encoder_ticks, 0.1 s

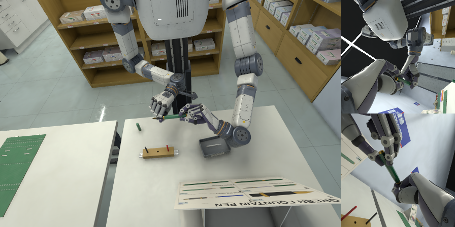R joints -10 7 -48 104 -93 -78 74, 428 -111 193, 63 -52 -58, 60 -14 78, 0, tips 35 65 104, 21 42 63, 6 40 64, -10 38 59, -22 37 55. L joints 29 15 -39 57 -43 101 31, 439 1 226, -4 -99 -12, 69 6 -72, 5, tips 17 -37 125, 24 -59 126, 6 -57 125, -10 -42 57, -22 -41 51. Torso joints 907. Base. Camera 863 4 755, -64 -7 -76, 2 99 -11
1933,2123,1496,3236,987,1156,2892,0,35,65,104,21,42,63,6,40,64,-10,38,59,-22,37,55,2378,2223,1610,2699,1564,3196,2403,5,17,-37,125,24,-59,126,6,-57,125,-10,-42,57,-22,-41,51,907,0,0,2048

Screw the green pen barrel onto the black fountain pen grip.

1932,2123,1496,3238,987,1156,2890,0,30,79,84,20,43,65,6,40,64,-10,38,59,-22,37,55,2412,2232,1595,2727,1474,3227,2235,0,13,-55,118,22,-47,122,6,-50,122,-11,-43,56,-21,-41,51,908,0,0,2048
